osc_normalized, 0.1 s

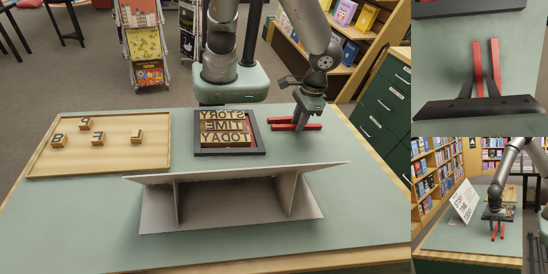R 387 208 38, 0 0 -100, -100 4 0, 30. Camera 896 -152 498, -71 8 -70, 10 100 2

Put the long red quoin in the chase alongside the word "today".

[0.000, 0.000, 0.000, 0.000, 0.000, -0.007, 0.86]
